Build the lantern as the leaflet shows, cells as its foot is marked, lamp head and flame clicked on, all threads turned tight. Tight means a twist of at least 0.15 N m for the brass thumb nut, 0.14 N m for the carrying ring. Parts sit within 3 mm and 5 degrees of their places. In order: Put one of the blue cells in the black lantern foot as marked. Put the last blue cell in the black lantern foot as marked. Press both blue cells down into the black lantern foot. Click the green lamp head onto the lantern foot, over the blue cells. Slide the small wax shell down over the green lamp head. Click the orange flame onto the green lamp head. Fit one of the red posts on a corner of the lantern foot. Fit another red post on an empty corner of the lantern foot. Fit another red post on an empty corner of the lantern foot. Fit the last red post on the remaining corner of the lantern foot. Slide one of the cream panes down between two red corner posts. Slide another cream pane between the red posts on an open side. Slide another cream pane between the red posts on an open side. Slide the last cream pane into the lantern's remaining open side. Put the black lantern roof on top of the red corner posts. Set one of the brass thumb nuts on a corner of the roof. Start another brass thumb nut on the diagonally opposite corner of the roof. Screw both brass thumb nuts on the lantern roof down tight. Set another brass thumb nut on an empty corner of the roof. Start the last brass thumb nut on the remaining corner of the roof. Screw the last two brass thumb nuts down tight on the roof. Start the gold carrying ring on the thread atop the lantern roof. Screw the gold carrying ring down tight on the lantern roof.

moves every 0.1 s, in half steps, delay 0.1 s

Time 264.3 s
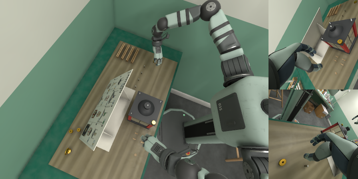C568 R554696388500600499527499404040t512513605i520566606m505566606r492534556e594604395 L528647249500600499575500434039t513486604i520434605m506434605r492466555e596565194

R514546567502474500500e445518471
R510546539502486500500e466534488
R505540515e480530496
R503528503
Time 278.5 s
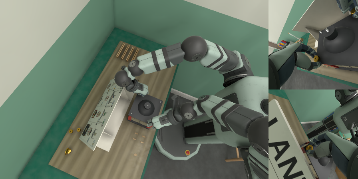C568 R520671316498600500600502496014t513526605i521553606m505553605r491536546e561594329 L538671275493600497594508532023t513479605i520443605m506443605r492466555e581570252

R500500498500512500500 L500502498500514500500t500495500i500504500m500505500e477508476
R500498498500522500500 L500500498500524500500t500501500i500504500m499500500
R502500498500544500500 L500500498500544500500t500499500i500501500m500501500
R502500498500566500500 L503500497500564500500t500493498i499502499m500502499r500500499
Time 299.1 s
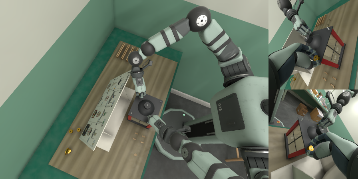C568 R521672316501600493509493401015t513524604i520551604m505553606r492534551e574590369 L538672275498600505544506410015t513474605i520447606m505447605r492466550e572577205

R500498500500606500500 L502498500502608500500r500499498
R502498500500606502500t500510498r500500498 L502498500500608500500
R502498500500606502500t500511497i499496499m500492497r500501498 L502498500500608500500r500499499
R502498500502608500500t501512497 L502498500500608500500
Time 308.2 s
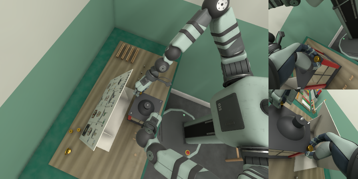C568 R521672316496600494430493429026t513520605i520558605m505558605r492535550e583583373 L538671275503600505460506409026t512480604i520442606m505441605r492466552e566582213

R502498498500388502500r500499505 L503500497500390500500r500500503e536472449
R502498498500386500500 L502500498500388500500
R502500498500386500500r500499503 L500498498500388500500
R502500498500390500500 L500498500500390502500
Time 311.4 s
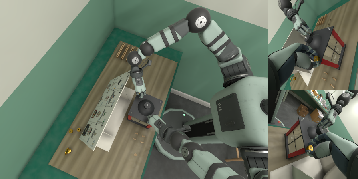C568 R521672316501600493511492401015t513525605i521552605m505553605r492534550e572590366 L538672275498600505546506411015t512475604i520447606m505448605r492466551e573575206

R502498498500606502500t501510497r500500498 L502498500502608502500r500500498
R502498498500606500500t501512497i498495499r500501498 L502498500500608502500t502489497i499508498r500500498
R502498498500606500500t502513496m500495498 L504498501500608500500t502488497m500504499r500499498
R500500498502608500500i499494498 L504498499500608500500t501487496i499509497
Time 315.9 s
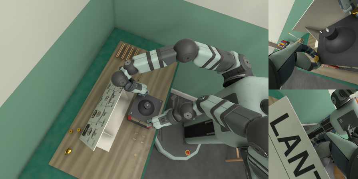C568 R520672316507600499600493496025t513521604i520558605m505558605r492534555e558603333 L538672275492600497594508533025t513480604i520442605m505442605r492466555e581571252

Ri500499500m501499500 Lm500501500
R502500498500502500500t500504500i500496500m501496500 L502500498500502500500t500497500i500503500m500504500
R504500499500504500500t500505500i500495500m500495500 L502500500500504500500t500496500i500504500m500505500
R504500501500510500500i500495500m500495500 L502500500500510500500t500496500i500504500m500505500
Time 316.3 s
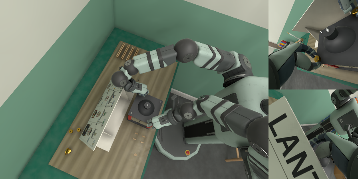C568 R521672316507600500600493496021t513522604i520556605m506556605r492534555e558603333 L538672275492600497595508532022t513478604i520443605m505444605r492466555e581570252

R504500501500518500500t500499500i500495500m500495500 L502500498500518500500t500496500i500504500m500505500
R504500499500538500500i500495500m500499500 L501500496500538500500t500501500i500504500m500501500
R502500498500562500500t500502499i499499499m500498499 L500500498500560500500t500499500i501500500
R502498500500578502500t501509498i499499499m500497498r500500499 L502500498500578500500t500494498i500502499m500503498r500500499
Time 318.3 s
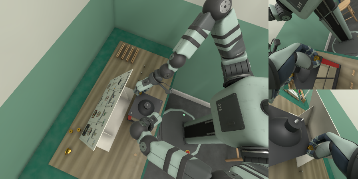C568 R521672316493600499401493487014t513526604i520552605m505554606r491535547e578576355 L538672275506600503411507455015t513475604i520447605m505448606r492465547e559589229

R502498502502574500500 L504498499498572500500
R503498503502556500500 L504498501498552500500
R503498505500534500500 L504498501500530500500
R503498505500516500500 L504498499500514500500
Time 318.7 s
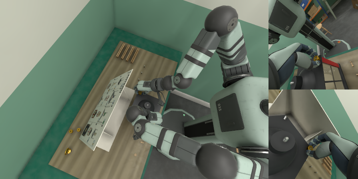C568 R521672316493600502406492534015t513525604i520552605m506553605r491536547e575574338 L538672275507600499400507500015t512475604i520447605m505447606r492464547e559592241

hold
Rt498512496m499492497
hold
R504498501500500500500
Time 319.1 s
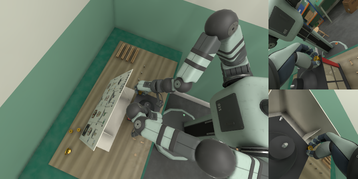C568 R521672316492600502408492537015t514525604i520551605m505553605r491536547e575574337 L538672275507600499400507504015t512475604i520447605m505447606r492464547e559592241

hold
hold
hold
R503498503500496498500t499507498i499497499m500495498 L504496499500494502500t501493498i499502500m500504498
R503500505500490498500t500501500i500499500m500499500 L504496499500488502500t500499500i500501500m500501500
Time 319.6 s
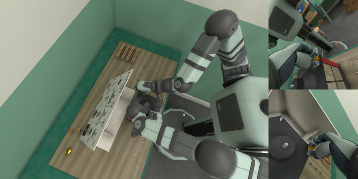C568 R521672316492600502407492537014t513525604i520551605m505553606r491536547e575574337 L538672275507600499400507503015t512475604i520447605m505447606r492464547e560591241

R503498505500472498500t500499500i500501500m500501500 L504498499500470500500t500501500i500499500m500499500
R503498503500450498500 L504498499500450500500
R503500503500428498500t499500500i500501500m500501500e519508599 L502498498500428500500t501500500i500498500m500499500
R502500500500414500500t499499500m500502500 L502496500500414500500t501500500i500498500m500499500
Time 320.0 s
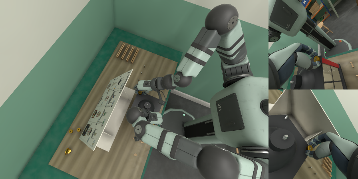C568 R521672316493600501401493512018t514523605i520554605m505554606r491536547e578574350 L538672275506600501403506477019t511477605i520446605m505446606r492464547e559589232

R502498498498406500500t499496500i500503500m500504500 L502496500500408500500t501502500i500497500m500497500
R502498498498402500500i500503499 L502498498500406500500t501503500i500498500
R500498500498398500500t500498500 L502498498500402500500t500502500i500499500
R498496500498394502500r500499503 L503498497500396500500m500498499r500501503
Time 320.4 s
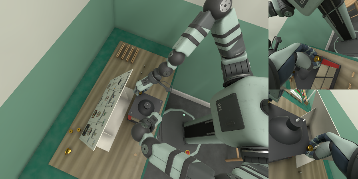C568 R522672316495600496415493448024t513520605i520557605m505558606r491536547e583582372 L538672275504600504438506422023t512479605i520444605m506443606r492464547e564583216

R498496498500390502500r501498505 L503498497502390500500i500499501r500502505e538474433
R500498498500388502500r501498507 L501500496502390500500r500502506
R500498498500386500500i499501501 L500500498500390502500r500501505
R502500500500386500500r500500504 L502498500498388502500r500500504
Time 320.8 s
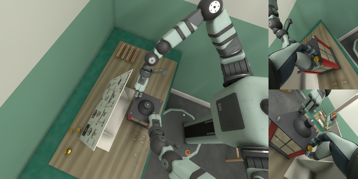C568 R521672316498600493477493403025t513520605i520557605m505558606r492534552e576588370 L538672275500600506512506401025t512480605i520442606m506442605r492466552e572577206

R504500501500392500500 L502498500500392502500
R504500501500400500500 L502498500502400500500e512472558
R504498501500408500500 L502498500500406500500e500488566
R502498498500412498500 L502498500500410500500i500499500e498490592
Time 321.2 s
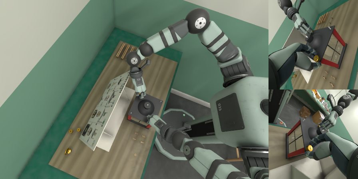C568 R521672316503600493550493414026t513520605i519558606m505558606r492534555e565594356 L538672275495600503576506436025t512480605i520442606m506442605r492466555e575570217

R502498498500416498500 L500498500500414502500e505492616
R504498499500418500500 L500498500500416502500e508500619
R504498499500418500500 L502498500500416502500
R504498499502422500500 L502498500500420502500
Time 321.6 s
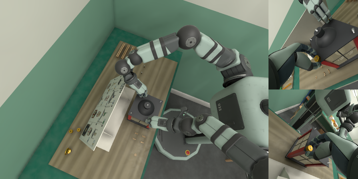C568 R521672316506600496590493458026t513520605i519558606m505558606r492534555e559600341 L538672274493600499599507492026t512480605i520442606m506442605r492466555e578569240

R502498498502440500500 L502498500500436502500
R502498498502462500500 L502500498502458500500
R502500498500482500500 L502500498502480500500
R502500498500494500500
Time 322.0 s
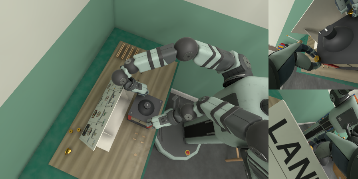C568 R521671317507600500600493495026t513520605i519558606m505558606r492534555e558603334 L538672275493600497595508531026t512480605i520442606m506442605r492466555e580571251

L502498498500498500500
R504498499
hold
Rt500503500i500497500m500497500 L502500498500502500500t500497500i500504500m500502501
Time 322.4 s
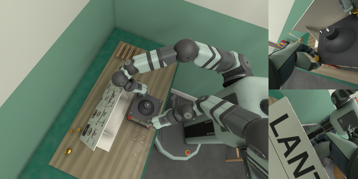C568 R521672317507600500600493496026t513520605i519558606m505558606r492534555e558602333 L538672275493600497594508533026t512480605i520442606m506442605r492466555e580571251

R502500498500502500500t500506500i500494500m500494500 L502500498500504500500t500494500i500507500m500504501
R502500498500506500500i500494500 L502500498500506500500m500505500
R502500498500514500500t499505500i500494500m500494500 L502498498500512500500t500495500i500507500m500506500
R504500499500526500500t500501499i500497499m500498499 L502498498500524500500t500500499i499502499m500506499e488498471
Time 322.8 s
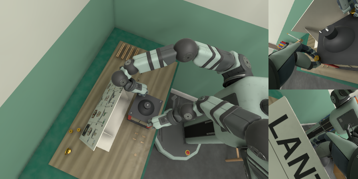C568 R521672316507600499599493491017t513524605i520553606m505553606r492534555e558603334 L538672275493600497596508528017t512476605i521446606m506446606r492466555e580571250

R504500499500546500500t500506498i500497499m500496498 L502500498500548500500m500506500
R502500498500566500500t501511497i499495498m500495497r500500498 L502502498500568500500t501493498i499506498m500502498
R502498500500582500500t502515496i499494498m500494497 L502500498500582500500t501488497i499509498m500503498r500500498
R504498499500588500500r500500497 L504500499500588498500t501486497i499510498e477504372
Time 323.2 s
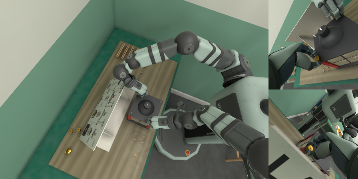C568 R521672316506600496586493450015t512525604i520552605m505553605r492534554e560599345 L538672275493600500598507484015t513476604i520447606m506448605r492466555e576570234

R504498499500588500500m500493497 L502500498500588498500m499504498r500500497e493506384
R504498499500586502500r500500498 L502498500502588500500t501486496i498510497m499505498e496514397
R504498499500588502500t503513496m500494498r500500498 L504498501502592502500r500500498
R502498498500592500500e547478574 L502498500502596502500r500500498
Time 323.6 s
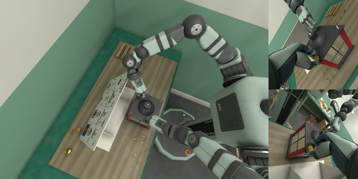C568 R521672316503600493540493408015t512525604i520552605m505552605r492534551e568592360 L538672275495600504570506429014t512475604i520448606m505448605r492466552e575572211

R502498498500594500500r500500498 L502498500502596500500r500500498
R504498499500592500500 L502498500500596500500
R504498499500590502500r500500498 L502498500500592502500r500500498
R502498498500584502500 L502498500500586502500
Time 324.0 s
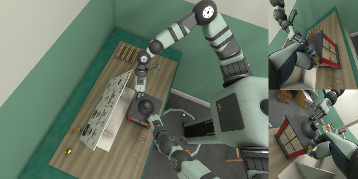C568 R521672316499600493474493404015t513525604i520552605m505552605r492534549e578588373 L537672275499600506509506401014t512475604i520448606m505449605r492466550e570580203

R502498498500566500500 L504498499500568500500
R502498498500546500500i499494498r500501499 L504498499500548500500r500499498
R502498498500526500500 L504498499500526500500
hold
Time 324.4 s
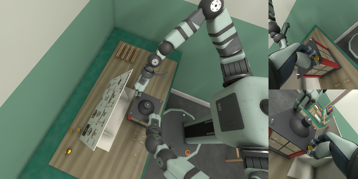C568 R521672316496600494442493419015t513525604i520552605m505552605r492535548e582585375 L538672275502600506473506404014t512475604i520448606m505448605r492465548e567583207

hold
Rt503513496r500501499 Lr500499499
hold
hold
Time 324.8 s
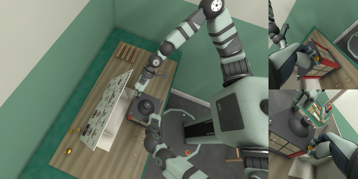C568 R521672316496600494441493420015t513525604i520552605m505552605r492536547e582585375 L538672275502600506472506404014t511475604i520448606m505448605r492464547e566583207

R503496497
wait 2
R503498497500520502500 L502498498500520500500
R503498497500542502500t503515495i499493498m500493497 L502498498500542500500t502484495i498511496m500506497
R503498497500564500500t503516495e498484481 L502498498500564500500
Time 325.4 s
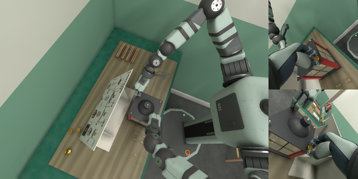C568 R521672316495600494434492425015t513525604i520552605m505552605r492536547e583584374 L538672275503600505463506407014t511475604i520448606m505448605r492464546e565584210

R503498497500578500500 L502498498500578500500
R503496497500576500500 L502498498502574500500
R503496497500560500500 L503498497502560500500
R503496497502536502500 L503498497500534500500
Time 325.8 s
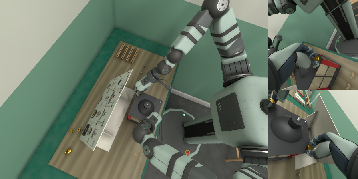C568 R521672316494600497406493466014t514525604i520552605m506552605r492536547e581578365 L538672275505600504423507437014t511475604i520448606m505449605r492464546e561587222

hold
hold
R503498497500500500500
R503498497500502500500 L503498497500502500500
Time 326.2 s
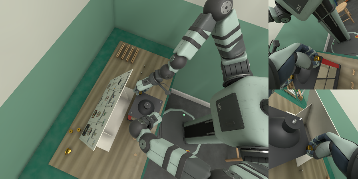C568 R521672316493600498403492476014t514525604i520552605m506552605r492536547e580577362 L538672275506600503417506445014t511475604i520448606m505449605r492464546e560588224

R503498497500518500500 L503498497500516500500
R503498497500536500500 L502498498500536500500
R503498497500556498500 L502498498500556500500
R503498497500570498500 L503498497500570500500
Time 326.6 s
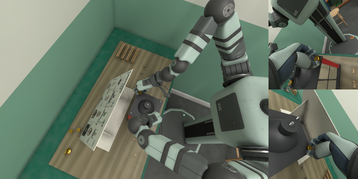C568 R521672316493600499400493499014t514525604i520552605m506552605r492536547e578574352 L538672275507600501406507465014t511475604i520448606m505449605r492464546e559589230

R503498497502568500500 L505498497500566500500
R502498498502554502500 L503498497500552500500
R502496498500532502500 L503498497500530500500
hold
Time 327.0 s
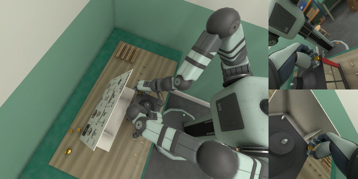C568 R521672316493600502407493536014t513525604i521552605m506552605r492536547e576573336 L538672275507600498400507502014t511475604i520448606m505449605r492464546e560591241

hold
hold
R502498498502496500500t502508498i499496499m500496499 L503498497500496500500t501492498i499505498m500503499
R502498498502490500500t499500500i500499500m500499500 L503498497500488500500t501500500i500500501m500501500
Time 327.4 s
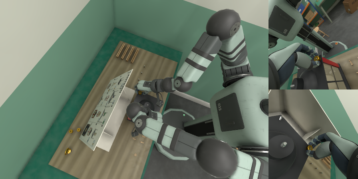C568 R521672316493600502407493536015t514525604i521552605m506552606r492536547e576573336 L538672275507600498400507503014t511475604i520448606m504449605r492464546e560591241

R502496498500472500500t500499500i500501500m500501500 L503498497500470500500t500501500i500499500m500499500
R502498498500450500500 L503498497500450500500
R502498498500430500500t500499500i500501500m500501500 L502498498500428502500t500500499i500499499m500499499
R502498498500416500500i500501500m500501500 L502498498502412502500t501501500i500498500m500499500
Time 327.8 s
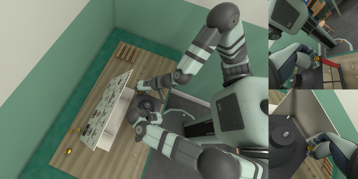C568 R521672316493600500400493505018t514523605i521554606m506554606r492536547e578573349 L538672275507600500405506471018t511477604i520447606m504446605r492464546e559589232

R504498499500406500500t500496500i500504500m500504500 L502496498502404500500t501504500i500495500m500496500
R504498501500402500500m500505499 L502496498500404500500t501504500i500495500m500495500r500501504e517484405
R502498500500400500500t500498500 L502498498500402500500t501502500
R500498500500394500500t499500500i500502500r500499503 L503498497500396500500t501500500m501499500r500501504
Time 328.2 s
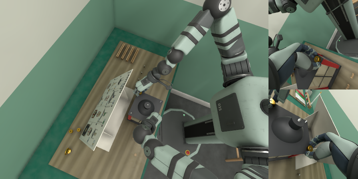C568 R521672316495600495420493441026t514520605i521557606m506558605r492536547e583582371 L538672275504600504446506416026t512481604i520442606m504442605r492465549e563585213

R500498498500388502500t499501500m499500500r500498505 L503498497502390500500t501499500i499500499m501500500r500501505
R500498498500386502500i499501500m500499500r500498507 L502498498502388500500
R502498498500386500500 L502500498500388500500r500501504
R502500500500388500500r500500503 L500500500500388500500r500500502
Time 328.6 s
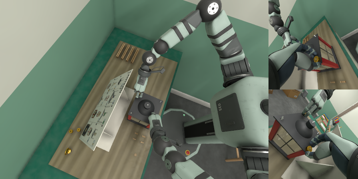C568 R521671316499600493487493401025t513520605i520558606m505558605r492533553e576588370 L538672275499600506522506403025t512480604i520442605m505442605r492466554e571579202

R502500500500392500500r500500502 L500498500500394502500
R504500501500404498500 L502498500500404502500e514460573
R504498501500414498500 L502498500500412502500e512464595
R504498499500418500500 L502498502500416500500e509474608
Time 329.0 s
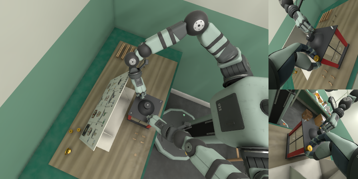C568 R521672316504600494554493416025t513520605i520558606m506558605r492533555e565594356 L538672274495600503580506440025t512480604i520442605m505442605r492466555e575571216

R502498498500416500500 L502498502500416500500e503488613
R502498498500418500500 L502498500500416500500e502502611
R502498498502418500500 L500498498500416502500
R504498499502420500500 L500498498500418502500e514512603
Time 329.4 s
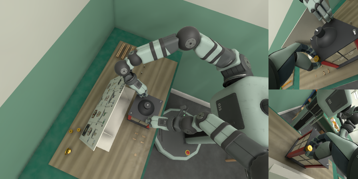C568 R520671316506600497592493462025t513520605i520558606m506558605r492533555e559600342 L538672275493600499600507496025t512480604i520442605m505442605r492466555e577569239

R504498499502436500500 L502498498502432502500
R502500498500456500500 L504500499502452500500
R502500498500478500500 L502498498500476500500
L502498500500492500500
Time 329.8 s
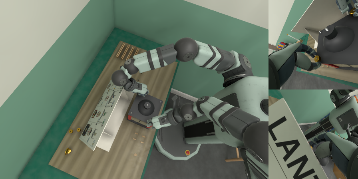C568 R521672316507600499600493496025t513520605i520558606m506558605r492533555e558603334 L538672275493600497595508532025t512480604i520442605m505442605r492466555e579571250

hold
L502500498
hold
R502498498
hold
L500500498
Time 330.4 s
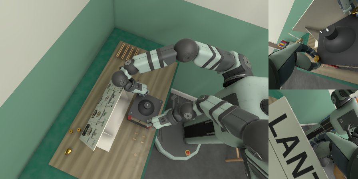C568 R521671316507600500600493496025t513520605i520558606m506558605r492533555e558603333 L538672275493600497594508532025t512480604i520442605m505442605r492466555e579571250

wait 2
L502498498
hold
Rt500504500i500496500m500497500 Lt500497500i500502500m500503500
R504500499500502500500t500505500i500494500m500495500 L502500498500502500500t500495500i500503500m500504500
R504500499500508500500t500505500i500494500 L502500498500508500500i500503500m500504500
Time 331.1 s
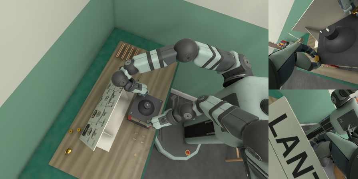C568 R521672316507600499600493495020t513523605i520555606m506556605r492533555e558603334 L538672275493600497595508532022t512478604i520443605m505444605r492466555e579571250

R504500499500516500500t499500500i500494500m500495500 L502500498500516500500t500501500i500503500m500505500
R504498499500530500500i500498499m500497500 L500498498500530500500i500503500m500504500
R502498498500548500500t501507498i500497499m499498499 L500498498500548500500i500503500m500505500
R502500500500564500500t502514496i499495498m499497498r500500498 L502500498500566500500i500504500m500499500
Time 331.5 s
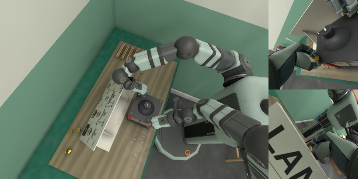C568 R521672316507600498596493474017t512523605i520552605m506553605r492533555e558601339 L537672274493600498599507511018t512479604i520446605m505449605r492466555e578570244

R502500500500578500500t503518495i499493498m499495497 L502500498502578500500t500498500i500499500m500501500
R504498499500584500500m500494497r500500497 L504500499502584500500t501493499i500501500m500502499r500500499
R505498497500584500500t504514496i498492498 L503500497500584500500t501492498i500501499r500500497
R505498497500574500500t504514496r500500498 L502498498500576502500t501492498i500503499m500504498
